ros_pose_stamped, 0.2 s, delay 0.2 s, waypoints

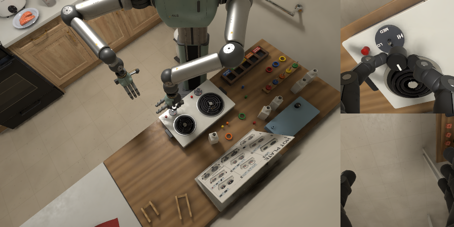R 388 -344 182, 0 0 -100, 78 62 0, 115, tips 0 -67 145, 23 66 147, 0 66 147, -23 66 147. L 477 -62 138, 3 -3 -100, -28 96 -4, 23, tips 0 21 145, 23 -103 129, 0 -19 148, -23 -103 129. Base. Camera 964 122 1204, -38 -17 -91, -13 98 -13
right_pose: {position: {x: 0.3879, y: -0.3440, z: 0.1822}, orientation: {x: 0.434, y: 0.901, z: 0.001, w: 0.000}}
right_gripper: {position: 0.1147}
right_thumb: {thumb_x: 0.0000, thumb_y: -0.0667, thumb_z: 0.1448}
right_index: {index_x: 0.0230, index_y: 0.0655, index_z: 0.1467}
right_middle: {middle_x: 0.0000, middle_y: 0.0657, middle_z: 0.1467}
right_ring: {ring_x: -0.0230, ring_y: 0.0655, ring_z: 0.1469}
left_pose: {position: {x: 0.4771, y: -0.0620, z: 0.1384}, orientation: {x: -0.140, y: 0.990, z: -0.019, w: 0.013}}
left_gripper: {position: 0.0231}
left_thumb: {thumb_x: 0.0000, thumb_y: 0.0214, thumb_z: 0.1448}
left_index: {index_x: 0.0230, index_y: -0.1026, index_z: 0.1291}
left_middle: {middle_x: 0.0000, middle_y: -0.0195, middle_z: 0.1478}
left_ring: {ring_x: -0.0230, ring_y: -0.1030, ring_z: 0.1289}
base: {forward: 0.0000, left: 0.0000, turn_left: 0.000}

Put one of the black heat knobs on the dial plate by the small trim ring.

right_pose: {position: {x: 0.3880, y: -0.3430, z: 0.1826}, orientation: {x: 0.428, y: 0.904, z: 0.002, w: 0.001}}
right_gripper: {position: 0.1149}
right_thumb: {thumb_x: 0.0000, thumb_y: -0.0668, thumb_z: 0.1447}
right_index: {index_x: 0.0230, index_y: 0.0649, index_z: 0.1466}
right_middle: {middle_x: 0.0000, middle_y: 0.0663, middle_z: 0.1469}
right_ring: {ring_x: -0.0230, ring_y: 0.0646, ring_z: 0.1468}
left_pose: {position: {x: 0.4778, y: -0.0795, z: 0.1204}, orientation: {x: -0.131, y: 0.991, z: -0.021, w: 0.015}}
left_gripper: {position: 0.0087}
left_thumb: {thumb_x: 0.0000, thumb_y: 0.0106, thumb_z: 0.1412}
left_index: {index_x: 0.0230, index_y: -0.1028, index_z: 0.1295}
left_middle: {middle_x: 0.0000, middle_y: -0.0054, middle_z: 0.1436}
left_ring: {ring_x: -0.0230, ring_y: -0.1022, ring_z: 0.1290}
base: {forward: 0.0002, left: -0.0003, turn_left: 0.000}
